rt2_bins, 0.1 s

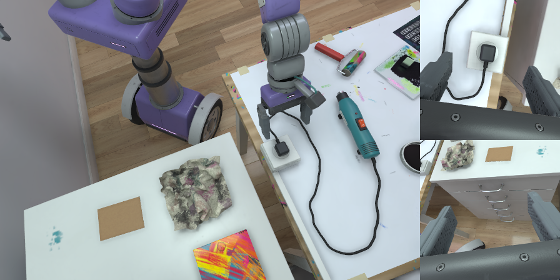R 384 -45 352, 35 74 -57, 85 -51 -13, 94. L 229 661 180, 26 26 -93, 70 -71 0, 94. Camera 515 661 740, -29 -26 -92, -42 90 -12

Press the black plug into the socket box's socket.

1 128 128 128 128 128 128 0 128 128 128 128 128 128 1
